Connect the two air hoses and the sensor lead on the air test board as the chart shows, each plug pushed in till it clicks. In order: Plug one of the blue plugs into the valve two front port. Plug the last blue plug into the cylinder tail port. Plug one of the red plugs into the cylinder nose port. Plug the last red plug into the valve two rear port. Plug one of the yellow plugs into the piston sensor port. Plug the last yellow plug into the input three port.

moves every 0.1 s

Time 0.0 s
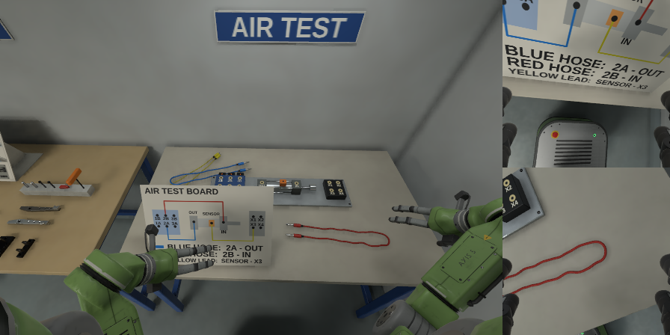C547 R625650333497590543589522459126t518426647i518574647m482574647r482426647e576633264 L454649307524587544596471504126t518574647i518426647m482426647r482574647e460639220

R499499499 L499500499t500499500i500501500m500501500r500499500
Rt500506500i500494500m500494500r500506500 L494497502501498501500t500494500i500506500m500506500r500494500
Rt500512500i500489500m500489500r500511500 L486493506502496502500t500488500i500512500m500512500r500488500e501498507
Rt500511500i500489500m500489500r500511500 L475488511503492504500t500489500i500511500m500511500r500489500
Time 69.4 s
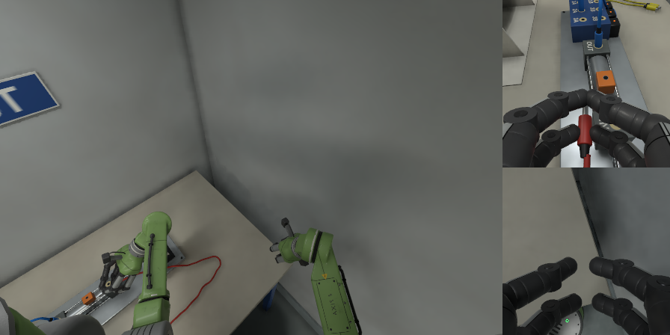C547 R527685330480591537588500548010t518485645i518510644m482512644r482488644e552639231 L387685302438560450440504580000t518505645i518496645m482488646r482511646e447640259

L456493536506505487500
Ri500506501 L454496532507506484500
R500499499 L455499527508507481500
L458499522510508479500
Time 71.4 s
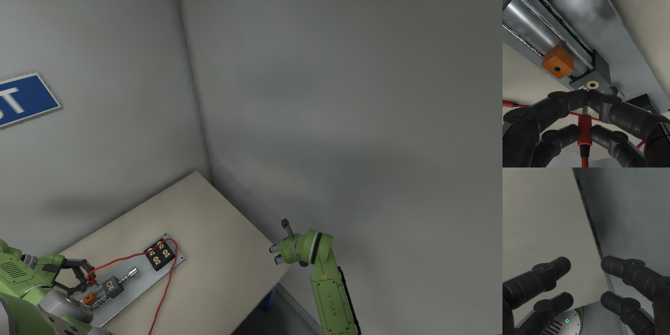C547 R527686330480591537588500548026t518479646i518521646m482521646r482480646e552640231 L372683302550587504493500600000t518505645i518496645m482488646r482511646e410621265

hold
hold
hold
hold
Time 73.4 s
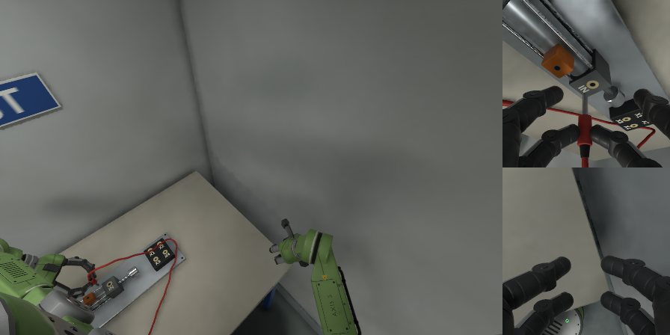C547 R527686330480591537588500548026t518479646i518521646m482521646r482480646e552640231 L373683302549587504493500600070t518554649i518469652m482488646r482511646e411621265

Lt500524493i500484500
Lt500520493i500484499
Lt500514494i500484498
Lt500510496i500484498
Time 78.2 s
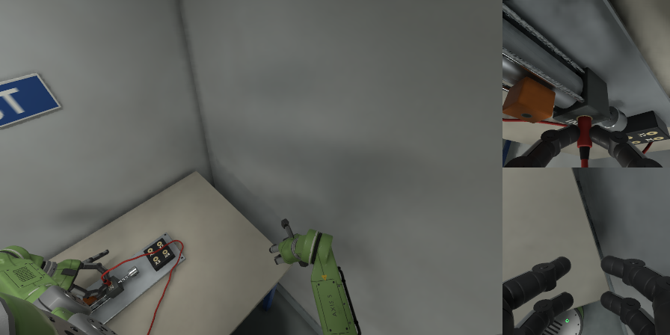C547 R527686330480591537588500548026t518479646i518521646m482521646r482480646e552640232 L376698305557582505493499600126t518605627i518404634m482488645r482510645e405625269

L502497499
L502497499
L502496499
hold
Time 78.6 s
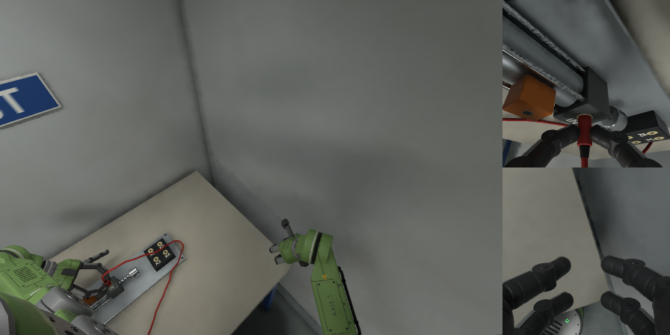C547 R527686330480591537588500548026t518479646i518521646m482521646r482480646e553640231 L376698305557582505493499600126t518605627i518404634m482488646r482510646e407625268

hold
hold
Lt500499501i500495496m500517492r500484491
Lm500494499r500506499
Lm500494499r500506499
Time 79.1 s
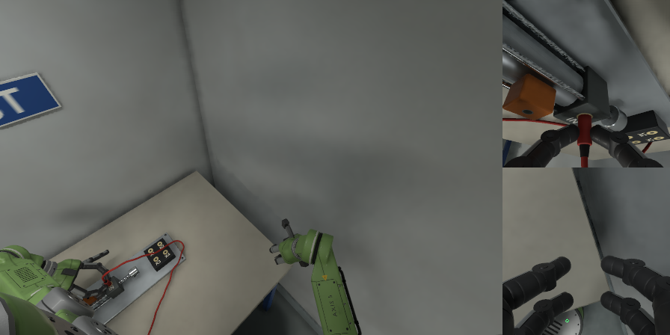C547 R527686330480591537588500548026t518479646i518521646m482521646r482480646e553640231 L377698305557582505493499600126t518604628i518400631m482486646r482512645e407625268

L501498499i500497498m500494498r500506498
Lm500492499r500508499
Li500498498m500489501r500511501
Li500499499m500492502r500511502
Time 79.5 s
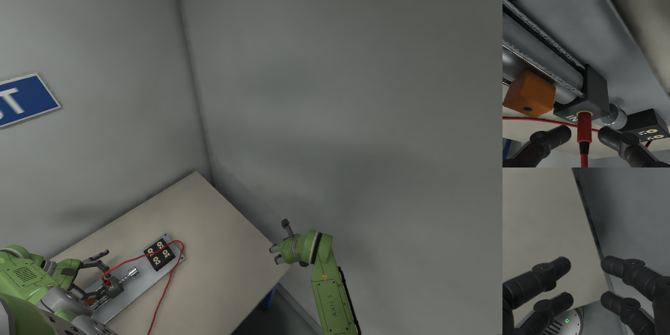C547 R527686330480591537588500548026t518479646i518521646m482521646r482480646e552640231 L376697305557582505493499600126t518604628i518397629m482477644r482521644e406625268

Lt500499500r500507502
Lr500503502
Lt500499501r500501501
Lt500498501
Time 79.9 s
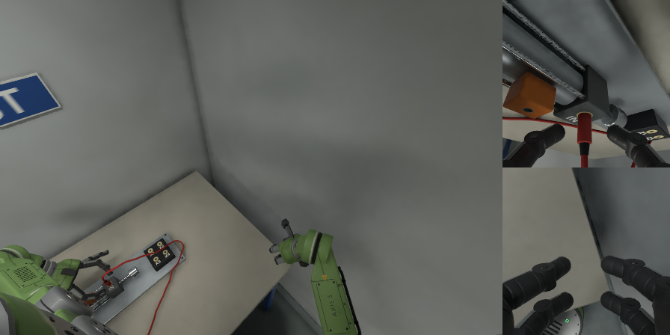C547 R527686330480591537588500548026t518479646i518521646m482521646r482480646e552640231 L376697305557582505493499600126t518602629i518396628m482472646r482528647e407625268

hold
Lt500480513i500530518
L498496499t500465517i500538519
L495492499t500465513i500535514
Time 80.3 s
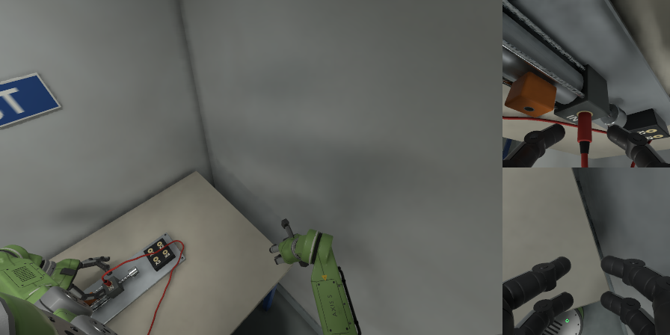C547 R527686330480591537588500548026t518479646i518521646m482521646r482480646e552640231 L375697305557582505493499600126t518575644i518426645m482472646r482528647e406624268

L492485499t500477505i500521504
L490479499500501501500t500485501i500514501
L484470501498504505500t500487500i500500501
L478466505495508510500t500485500
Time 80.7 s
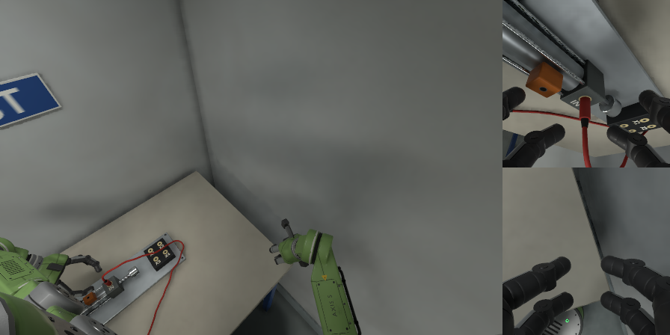C547 R527686330480591537588500548026t518479646i518521646m482521646r482480646e552640232 L369687305553585501496501600099t518552647i518437647m482472646r482528647e404620269

L479475512491513517500t500485500i500496500
L483486519488517524500t500487500
L486489525488518528500t500488500
L487485528490518530500t500488500
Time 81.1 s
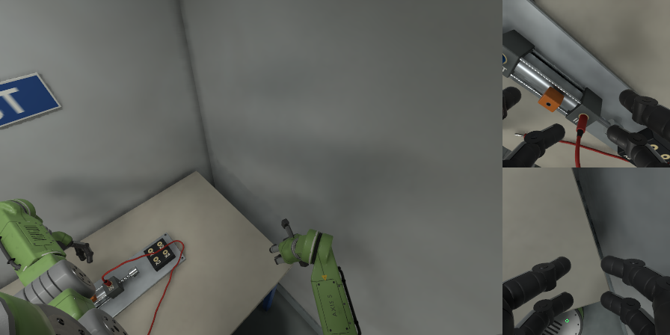C547 R527686330480591537588500548026t518479646i518521646m482521646r482480646e552640231 L361681313519596478516519597084t518534647i518434647m482472646r482528647e408616277

L489478531492518531500t500495499i500512502m500509499r500491498
L492473534494517531500t500499500i500503500m500500501r500500501
L496466537496516531500t500498500i500506500m500498501r500502501
L500461539498515532500i500507499r500504501
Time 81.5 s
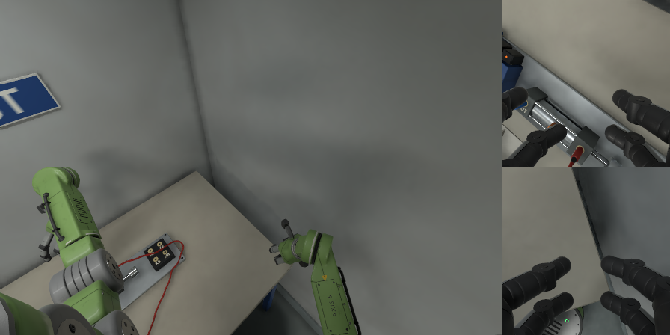C547 R527686330480591537588500548026t518479646i518521646m482521646r482480646e552640231 L356669328470591472526536589072t518530647i518441647m482474647r482527647e419618284

L505455540500515533500i500510500
L510451538501514533500i500511500
L515448535501513533500i500511500
L519447533502512534500i500511500
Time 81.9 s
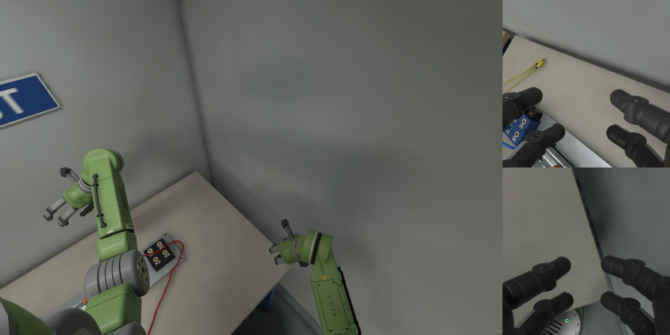C547 R527686330480591537588500548026t518479646i518521646m482521646r482480646e552640231 L359647344427567483523547585057t518528647i518455647m482472647r482528647e432621285

L523448530503512534500i500511500
L525449528504512534500i500512500
L528453527504513534500i500512500
L530459528503514533500t500492498i500510498m500511497r500489497
